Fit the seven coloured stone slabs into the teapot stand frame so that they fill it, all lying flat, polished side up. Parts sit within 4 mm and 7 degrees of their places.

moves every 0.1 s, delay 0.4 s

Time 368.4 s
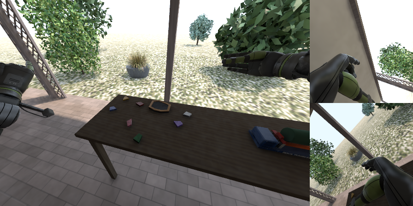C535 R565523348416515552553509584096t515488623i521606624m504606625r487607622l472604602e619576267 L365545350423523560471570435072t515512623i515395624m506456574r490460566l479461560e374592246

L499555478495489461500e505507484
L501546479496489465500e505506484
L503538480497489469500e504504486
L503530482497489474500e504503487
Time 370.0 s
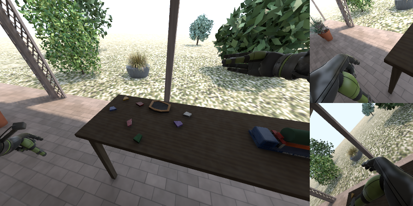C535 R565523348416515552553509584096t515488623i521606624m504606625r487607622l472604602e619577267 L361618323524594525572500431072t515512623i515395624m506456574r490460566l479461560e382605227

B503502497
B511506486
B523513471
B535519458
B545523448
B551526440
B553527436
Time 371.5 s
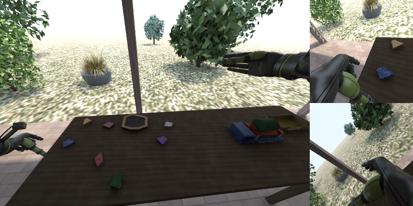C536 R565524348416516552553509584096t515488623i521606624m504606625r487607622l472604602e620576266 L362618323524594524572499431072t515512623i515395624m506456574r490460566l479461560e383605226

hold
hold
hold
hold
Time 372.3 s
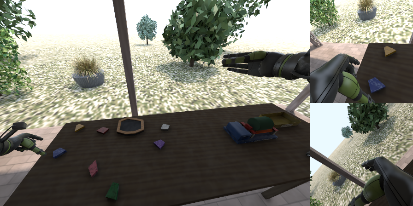C535 R565523348416515552553509584096t515488623i521606624m504606625r487607622l472604602e619577267 L361618323524594525572500431072t515512623i515395624m506456574r490460566l479461560e382605227

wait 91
L501505500t500495502i500510502
L502509501t500488502i500517502
L502511502t500489501i500516501
L503511502t500488500i500511500
L503511501t500491500i500504500
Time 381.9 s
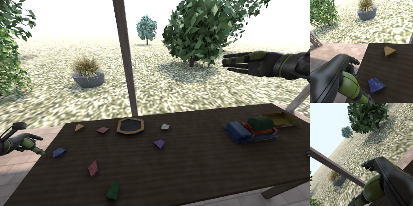C535 R565523348416515552553509584096t515488623i521606624m504606625r487607622l472604602e619577267 L361618323524594525572500431072t515512623i515395624m506456574r490460566l479461560e382605227

L502510501t500493500i500501500
L502510502t500497500i501506500m500500499l500500499
L502511502t500497500i500503500m500501500
L502511501t500497500
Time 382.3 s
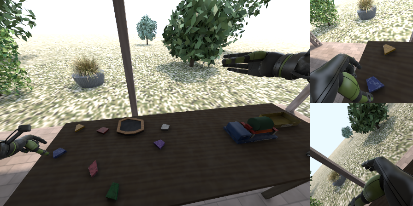C535 R565523348416515552553509584096t515488623i521606624m504606625r487607622l472604602e619577267 L363623324524594525572500431046t515496625i515414626m506456574r490460566l479461560e384607227

L503511501t500501500
L503510502t500496500i500505500m500500499r500500499
L502510502t500498500i500499500m500499500r499500500
L502510501499500500500t500495500i500504500m500499499r500500499
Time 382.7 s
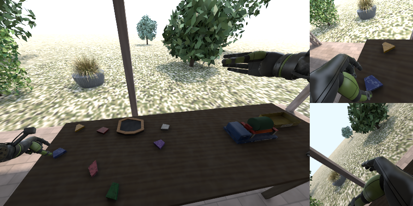C535 R565523348416515552553509584096t515488623i521606624m504606625r487607622l472604602e619577267 L363628325524594525572500431040t515492625i515418626m506457574r490460566l479461559e385608226

L502511501t500500499i500497500m500500501r500500501
L503513503
L504515503t500501500i500498500
L503513503
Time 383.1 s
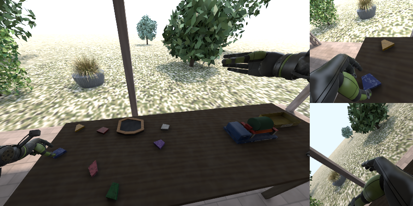C535 R565523348416515552553509584096t515488623i521606624m504606625r487607622l472604602e619577267 L364632326524594524572499431037t515489625i515419626m506456574r490460566l479461559e386609227

L502510502
L501506501t500499500
hold
hold
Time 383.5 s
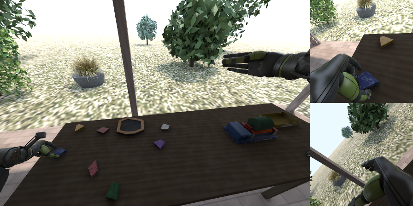C535 R565523348416515552553509584096t515488623i521606624m504606625r487607622l472604602e619577267 L366637327524594524572499431037t515490624i515418626m506457575r490460566l479461559e388611227

hold
Lt500495500i500505500m500500499r500500499
L501501500t500499500i500500499r500500499
Lt500494500i500505500
Lt500501500i500499500r500500501
Lt500496500i500505500
Lt500496500i500505500m500500501
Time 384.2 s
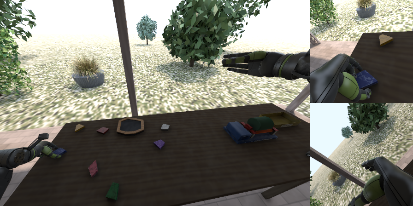C535 R565523348416515552553509584096t515488623i521606624m504606625r487607622l472604602e619577267 L366639328524594524572499431033t515486624i515421625m506457574r490460566l479461559e388612227

hold
Lt500496500i500505500
Lt499500500i500505500
Lt500497499i500504499r500500499
Lt500491499i501508499m500500498r500500497l500500499
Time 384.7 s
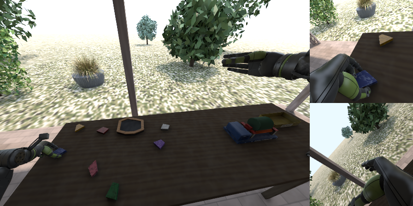C535 R565523348416515552553509584096t515488623i521606624m504606625r487607622l472604602e619577267 L366639328524594524572499431028t515483624i515424625m506457574r490460567l479461559e388612227

Lt501485497i501512497m500500497l500500497
Li501513497m500500497r500500497l501500497
Lt501485497i501515497m500500497r500500497
Li502515497m500500497r500500497l501499498
Lm500500497r500500497l500500498
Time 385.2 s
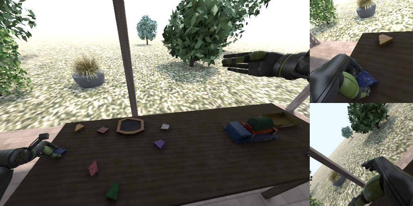C535 R565523348416515552553509584096t515488623i521606624m504606625r487607622l472604602e619577267 L366639328524594524572499431024t515481624i515427625m506457574r490460565l479461559e388612227

Lm500500497r500500497l500500498
L500498500m500500497l500500498
L501489500500499500500m500500497r500499497l500499498
L504478502500498500500
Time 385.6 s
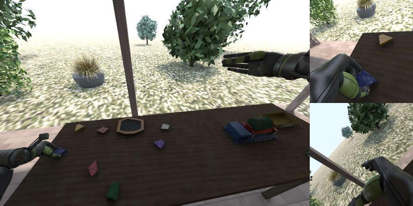C535 R565523348416515552553509584096t515488623i521606624m504606625r487607622l472604602e619577267 L366639328524594524572499431023t515480624i515428625m506457570r490460562l479460556e388612227

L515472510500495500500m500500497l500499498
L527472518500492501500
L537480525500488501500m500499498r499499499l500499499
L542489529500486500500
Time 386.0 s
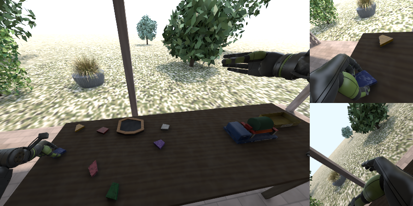C535 R565523348416515552553509584096t515488623i521606624m504606625r487607622l472604602e619577267 L367636328524594524573499432023t515480624i515428625m506457566r490460558l479460553e387611228

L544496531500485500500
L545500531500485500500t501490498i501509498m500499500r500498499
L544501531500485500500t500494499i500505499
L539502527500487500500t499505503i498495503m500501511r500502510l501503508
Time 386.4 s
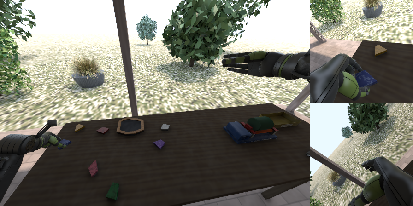C535 R565523348416515552553509584096t515488623i521606624m504606625r487607622l472604602e619577267 L377626335520594527580500440023t515480624i515428625m506456563r490459557l478459551e385610237

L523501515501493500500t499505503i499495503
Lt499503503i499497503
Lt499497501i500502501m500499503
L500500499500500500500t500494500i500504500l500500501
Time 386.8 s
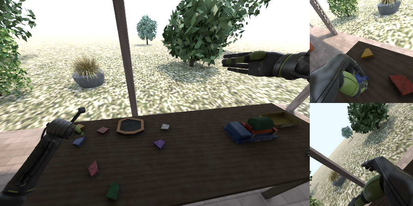C535 R565523348416515552553509584096t515488623i521606624m504606625r487607622l472604602e619577267 L399625350513594531592500462000t516464621i517444622m506455563r490457556l478458551e393613263

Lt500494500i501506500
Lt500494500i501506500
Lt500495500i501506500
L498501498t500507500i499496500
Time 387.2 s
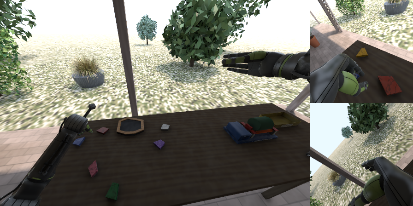C535 R565523348416515552553509584096t515488623i521606624m504606625r487607622l472604602e619577267 L402625353512594532594500466005t515468625i516439626m506457574r490460566l479461559e395614265

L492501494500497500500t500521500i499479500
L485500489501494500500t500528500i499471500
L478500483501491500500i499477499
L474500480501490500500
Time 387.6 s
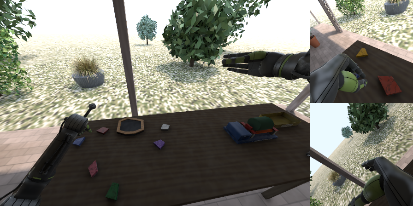C535 R565523348416515552553509584096t515488623i521606624m504606625r487607622l472604602e619577267 L402625353511594532594500466000t515461625i516446626m506456574r490460566l479461560e395614265

L473500480501490500500
L474501481500490500500
L479502484500491500500
L485502489500494500500
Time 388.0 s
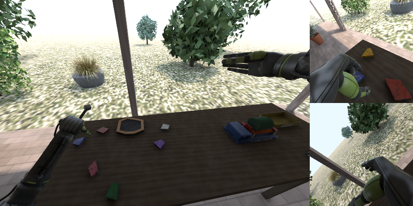C535 R565523348416515552553509584096t515488623i521606624m504606625r487607622l472604602e619577267 L396625349509594533596500474033t515486625i515420626m506456574r490460566l479461560e393614261

L493501494500497500500
hold
L500501500
L500501500
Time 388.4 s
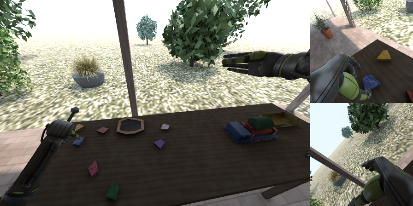C535 R565523348416515552553509584096t515488623i521606624m504606625r487607622l472604602e619577267 L384625340504594535599500489038t515490625i515417625m506456574r490460566l479461560e391614254

hold
hold
hold
L500502500
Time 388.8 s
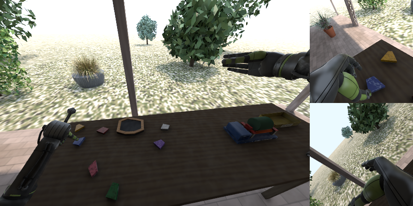C535 R565523348416515552553509584096t515488623i521606624m504606625r487607622l472604602e619577267 L383625340503594535600500491038t515490625i515417625m506456574r490460566l479461560e391614253

L502509502e500500499
L503516505
L503519506
L503519507
L502518506
L501517505t500499500i500501500
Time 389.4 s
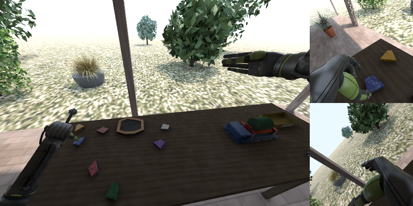C535 R565523348416515552553509584096t515488623i521606624m504606625r487607622l472604602e619577267 L383628340503594535600500491038t515490625i515417625m506456574r490460566l479461560e391614253

L500513504
L501510503
L501506502t500495500i500505500m500500499r500499499l500500499
Lt500498500i500502500m500501500r500499500l501500500
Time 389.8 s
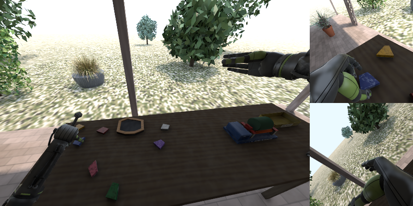C535 R565523348416515552553509584096t515488623i521606624m504606625r487607622l472604602e619577267 L384637344503594535600500491038t515490625i515417625m506456574r490460566l479461560e394617253

Lt500495500i500505500r500500499
Lt500496500i500505500m500500501r500500501
hold
Lt500496500i500505500
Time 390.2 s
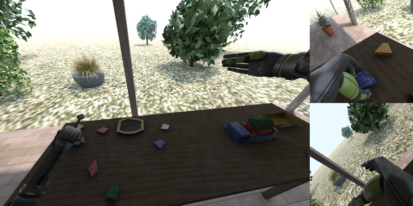C535 R565523348416515552553509584096t515488623i521606624m504606625r487607622l472604602e619577267 L385639345504594535600500491034t515487625i515420625m506456574r490460566l478461559e395618254

Lt500496500i500505500
Lt500501500i500505500
Lt500497499i501503499r500500499
Lt500491498i501508498m500500498r500500497l500499498
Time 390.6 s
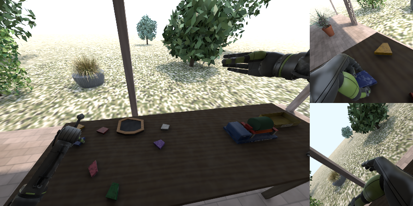C535 R565523348416515552553509584096t515488623i521606624m504606625r487607622l472604602e619577267 L385639345504594535600500491028t515483625i515425625m506457574r490460566l479461560e395618254

Lt501484497i502512498m500500497l500500497
Li501513498m500500497r500500497
Lt501485497i501514497m500500497r500500497l501500497
Lm500500497r500500497
Lm500500497r500500497l501499498
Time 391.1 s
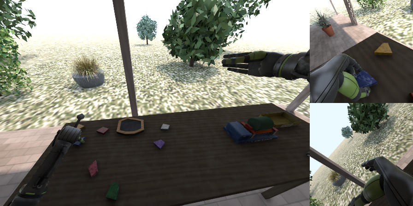C535 R565523348416515552553509584096t515488623i521606624m504606625r487607622l472604602e619577267 L385639345503594535600500491024t515482624i515428625m506456573r490460565l479461559e395618254

Lm500500497r500500497l500500498
L500499500
L501489500m500500497r500499497l500500498
L504478502
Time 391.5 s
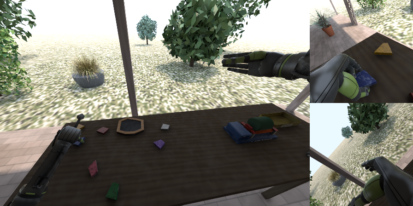C535 R565523348416515552553509584096t515488623i521606624m504606625r487607622l472604602e619577267 L385639345503594535600500491024t515481624i515428625m507456569r490460561l479461555e395618254

L515472509500499500500m500500497r500499498l500499498e500493523
L527473516500497500500
L537480523500496500500
L543489528500495500500m500499499r500499499l500499499
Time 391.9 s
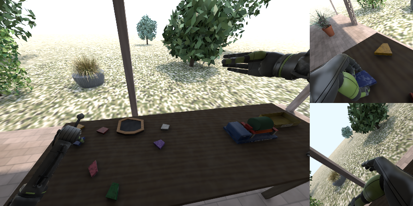C535 R565523348416515552553509584096t515488623i521606624m504606625r487607622l472604602e619577267 L385636345503594535600500491024t515481624i514428625m507456566r490459558l479460553e394617256

L546496529500495500500
L546499529500495500500
L546500529500495500500m500499499r499499499l500499500
L547501529501495499500
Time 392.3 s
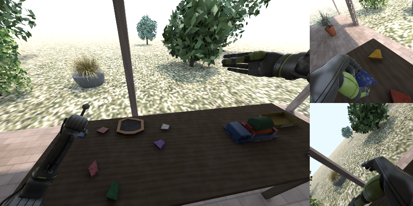C535 R565523348416515552553509584096t515488623i521606624m504606625r487607622l472604602e619577267 L398626353502594535600500495024t515481624i514428625m507456564r490459557l478460551e402616273

L547501530501495499500e547494531
L546500529500496500500
L543500527500496500500
L538501524501496500500
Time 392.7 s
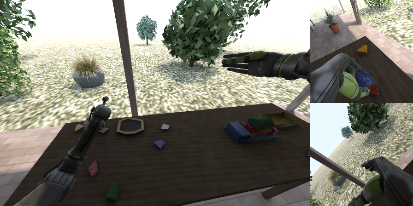C535 R565523348416515552553509584096t515488623i521606624m504606625r487607622l472604602e619577267 L416625364499594535600500502024t515481624i514428625m507455563r490458556l478459551e415615285

L526506516501497500500
L515510509
L505508503
L501503500
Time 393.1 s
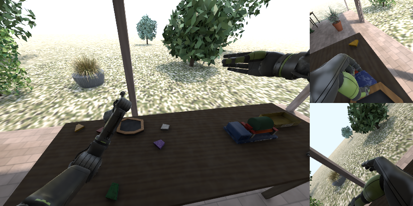C535 R565523348416515552553509584096t515488623i521606624m504606625r487607622l472604602e619576267 L438625379497594535600500510024t515481624i514428625m507455562r489457556l478458551e438608300

hold
hold
hold
hold
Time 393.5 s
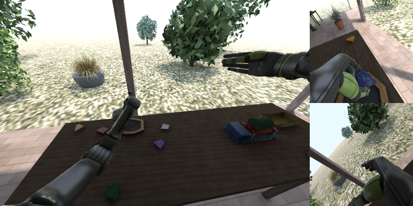C535 R565523348416515552553509584096t515488623i521606624m504606625r487607622l472604602e619576267 L444628382496594535599500512024t515481624i514428625m507455562r489457556l478458551e442607302

hold
L498500498
hold
L499500499500499500500
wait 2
L502503499500501500500
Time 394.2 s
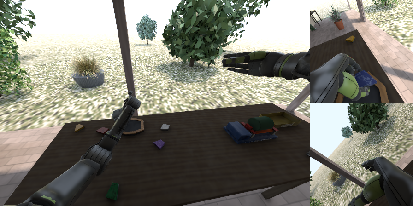C535 R565523348416515552553509584096t515488623i521606624m504606625r487607622l472604602e619576267 L444628382496594535599500511024t515481624i514428625m507455562r489457556l478458551e442607301

L505505499
L506506499
L505506499500501500500
L503508499
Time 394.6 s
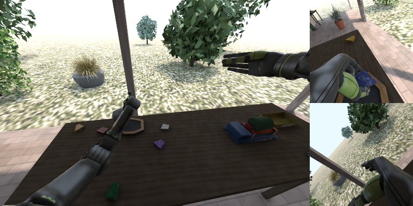C535 R565523348416515552553509584096t515488623i521606624m504606625r487607622l472604602e619576267 L444628382496594535599500512024t515481624i514428625m507455562r489457556l478458551e442607301

L501509499
L500508499
L499506499
L498504500
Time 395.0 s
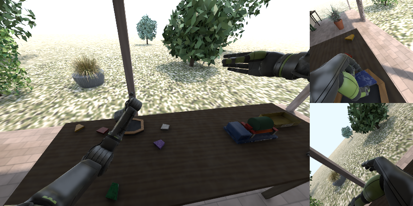C535 R565523348416515552553509584096t515488623i521606624m504606625r487607622l472604602e619576267 L446630382496594535599500511024t515481624i514428625m507455562r489457556l478458551e444608301

L497502500
hold
hold
hold
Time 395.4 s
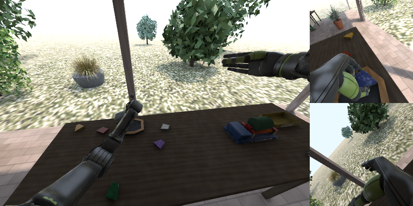C535 R565523348416515552553509584096t515488623i521606624m504606625r487607622l472604602e619576267 L447634382496594535599500510024t515481624i514428625m507455562r489457556l478458551e444609300

L498501499
L498500500t501489498i502510498
Lt500496500i500503500
Lt500501500i500499500
Lt500503500i500497500
